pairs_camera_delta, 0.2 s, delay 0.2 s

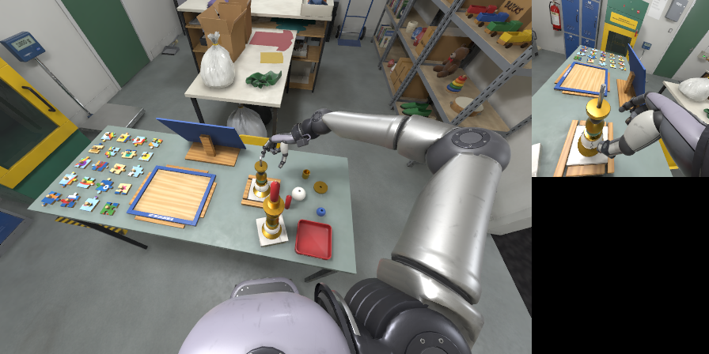R 20 -58 622, -31 80 51, -78 -52 35, 40, tips 13 3 104, 12 76 106, 6 37 62, -9 34 55. Base. Head -5 57. Camera 680, 0 -55 -84

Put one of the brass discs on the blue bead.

position x=-34 y=+19 z=-9 rotation rx=+0.4 ry=-1.1 rz=-1.6 grip=+1 thumb thumb_x=+0 thumb_y=+0 thumb_z=+0 index index_x=+0 index_y=+0 index_z=+0 middle middle_x=+0 middle_y=+0 middle_z=+0 ring ring_x=+0 ring_y=+0 ring_z=+0 | base forward=+0 left=+0 turn_left=+0.0 | head pan=+0.1 tilt=-0.2
